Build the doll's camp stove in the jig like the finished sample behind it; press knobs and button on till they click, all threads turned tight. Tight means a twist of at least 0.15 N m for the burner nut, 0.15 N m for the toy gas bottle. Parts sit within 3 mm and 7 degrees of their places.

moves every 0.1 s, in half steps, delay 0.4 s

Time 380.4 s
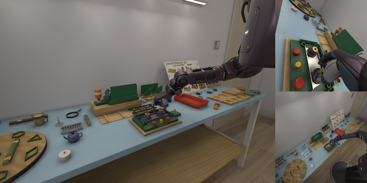C517 R529575410501600500403501523029t513518604i520560605m505561606r492534555l482533550e614515393

R498496497498390501500
R497498495498380501500e416526511
R498496497498406501500
R497498499500448500500
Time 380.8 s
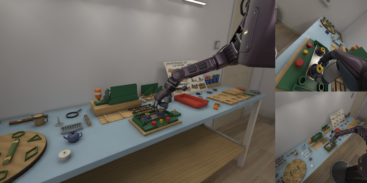C517 R531575413501600501406502465030t513518604i520560605m505561606r492534555l482533550e609503405

hold
hold
R501498497500500500500
hold
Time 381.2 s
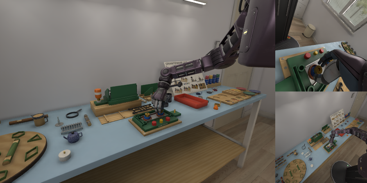C517 R530575413500600500447500415030t513518604i520560605m505561606r492534555l482533550e596507407

hold
hold
R502500499t500501501i500497500m500497500
R503500498t500511501i500488500m500488500
Rt500511500
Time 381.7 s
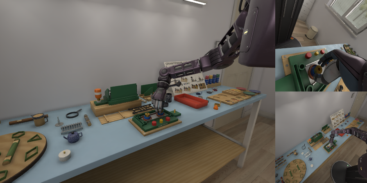C517 R530575413500600500450500413030t513518604i520560605m505561606r492534555l482533550e594508407

Rt500505499i500497499m500497499
Rt501514495i499495497m499494496r500500498l500500498
Rt502526489i498489495m499489493
Rt503532485i497485494m499485492r500500497
R499498498500504500500t503530486m500485493l501500498
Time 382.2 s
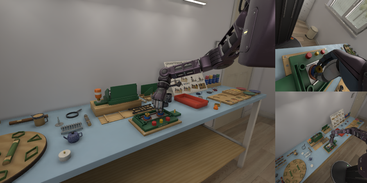C517 R531575413500600500450500413018t513522606i520553606m506554607r492534555l482533550e595508407

R499498498500524500500i497484494r500500498
R499498498500546500500r500500498l501500498
R501498497500560500500m499484493r500500498l500500498
R501496497501564502500
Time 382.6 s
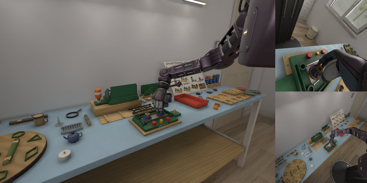C517 R531575413500600500450500413015t514525604i520553605m505554605r492534553l482533548e595508407

R499498498500566500500i499487495m498483492r500500498l500500498
R497498499502566499500
R497498499502564499500t510529487i498489496m498482491r500500498l500501498
R498498501502566499500
